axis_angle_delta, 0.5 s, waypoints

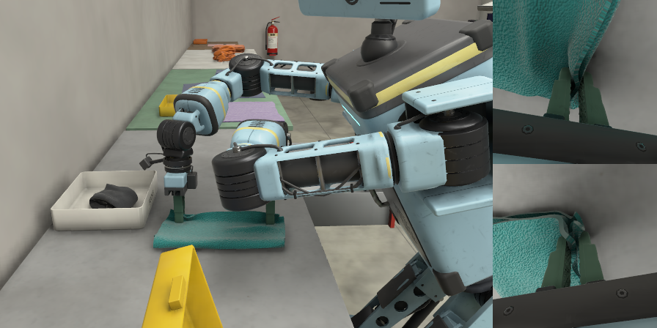R 550 -111 821, 0 8 -100, -4 -100 -8, 11. L 325 -101 821, 0 7 -100, -3 -100 -7, 11. Base. Camera 377 920 1330, 1 -94 -34, -100 0 -1

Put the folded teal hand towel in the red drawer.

right position: 0.1 1.6 6.9; rotation: -0.96 0.02 0.28 1.6; gripper: 0.5
left position: 0.0 1.8 6.9; rotation: -0.92 -0.30 0.23 1.5; gripper: 0.6
base: 0.0 0.0 0.0
